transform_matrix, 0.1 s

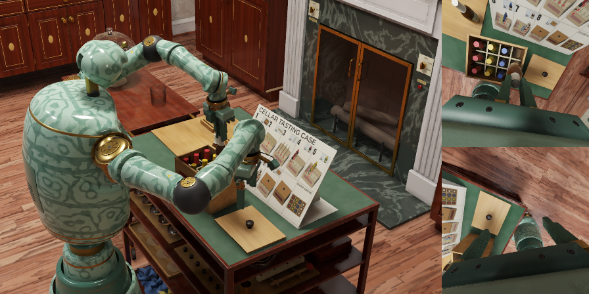R 420 -383 1039, 0 0 -100, -72 -70 0, 110. L 484 -76 1065, 12 3 -99, 23 -97 0, 18. Base. Camera -286 -1653 2072, 38 77 -51, 90 -44 0
right matrix: 0.696 -0.718 -0.004 0.420 -0.718 -0.696 0.005 -0.383 -0.006 -0.001 -1.000 1.039; gripper: 0.110
left matrix: 0.966 0.230 0.121 0.484 0.227 -0.973 0.031 -0.076 0.125 -0.002 -0.992 1.065; gripper: 0.018
base: 0.000 0.000 0.000

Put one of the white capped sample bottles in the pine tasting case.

right matrix: 0.696 -0.718 -0.004 0.420 -0.718 -0.696 0.004 -0.382 -0.006 0.000 -1.000 1.040
left matrix: 0.966 0.229 0.121 0.485 0.227 -0.973 0.031 -0.076 0.125 -0.002 -0.992 1.052; gripper: 0.000
